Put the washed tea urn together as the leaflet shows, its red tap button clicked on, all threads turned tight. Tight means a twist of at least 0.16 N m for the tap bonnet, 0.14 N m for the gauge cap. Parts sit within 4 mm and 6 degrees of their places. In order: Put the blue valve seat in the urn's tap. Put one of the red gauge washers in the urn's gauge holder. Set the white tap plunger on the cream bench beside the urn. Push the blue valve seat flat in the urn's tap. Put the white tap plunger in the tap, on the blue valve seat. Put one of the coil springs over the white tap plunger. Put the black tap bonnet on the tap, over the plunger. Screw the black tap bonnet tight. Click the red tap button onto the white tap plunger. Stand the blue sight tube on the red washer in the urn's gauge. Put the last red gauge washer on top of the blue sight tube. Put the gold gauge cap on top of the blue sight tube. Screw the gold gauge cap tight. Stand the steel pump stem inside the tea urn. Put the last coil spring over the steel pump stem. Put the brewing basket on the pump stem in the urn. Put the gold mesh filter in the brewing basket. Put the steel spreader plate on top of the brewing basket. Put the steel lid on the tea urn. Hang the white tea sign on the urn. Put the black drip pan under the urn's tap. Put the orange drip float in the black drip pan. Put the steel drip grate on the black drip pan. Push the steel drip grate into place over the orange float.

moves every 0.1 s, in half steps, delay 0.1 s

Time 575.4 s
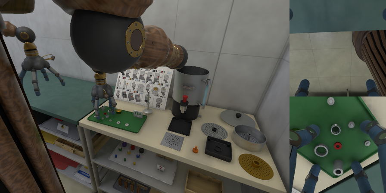C528 R440627444500600500405500532147t500416686i606500682m500582687r391500681e538536413 L349590451500600501594500533195t500610679i610500679m500390679r390500679e272476395

Ri524500484
Ri514500489r491500492
hold
Rt500501500r496500497
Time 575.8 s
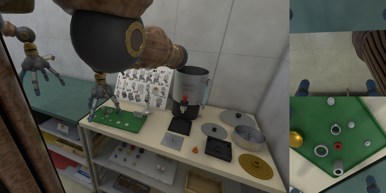C528 R440627444500600500405500532196t500389679i643500660m500609679r357500660e538536413 L349590451500600501594500533195t500610679i610500679m500390679r390500679e272476395

Rt500510501m500492501
Rt500536509m500474507
Rt500541508m500474506
Rt500542505m500474505
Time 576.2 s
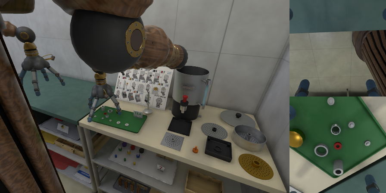C528 R440627444500600500405500532166t500410684i645500658m500596683r353500657e538536413 L349590451500600501594500533195t500610679i610500679m500390679r390500679e272476395

Rt500542499m500473502
Rt500541494m500473500
Rt500537492m500474499
Rm500477498
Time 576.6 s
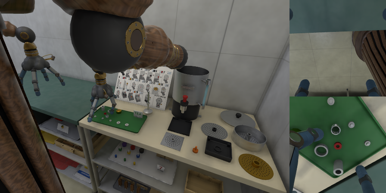C528 R440627444500600500405500532080t500464684i645500658m500563686r354500657e538536413 L349590451500600501594500533195t500610679i610500679m500390679r390500679e272476395

Rt500511497m500480498
Rm500481497
Rm500482497
Rm500482497
